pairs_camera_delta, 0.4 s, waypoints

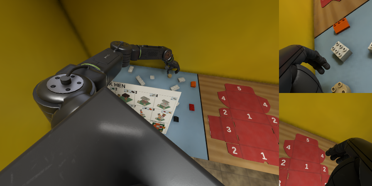R 517 79 208, 0 48 88, 65 -67 37, 81, tips 13 -10 103, 18 89 104, 3 90 105, -11 90 102, -24 88 86. L 252 -159 748, 0 48 88, -99 9 -5, 48, tips 13 -9 105, 20 -69 105, 6 -70 105, -8 -34 56, -18 -33 50. Base. Head 40 61. Camera 1484, 0 -48 -88

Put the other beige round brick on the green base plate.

R: position x=+0 y=+0 z=+0 | L: position x=-3 y=+11 z=+38 grip=-12 thumb thumb_x=+0 thumb_y=-5 thumb_z=+0 index index_x=+0 index_y=+7 index_z=+0 middle middle_x=+0 middle_y=+7 middle_z=+0 ring ring_x=+0 ring_y=+0 ring_z=+0 little little_x=+0 little_y=+0 little_z=+0 | base forward=+0 left=+0 turn_left=+0.0 | head pan=-0.1 tilt=+0.0
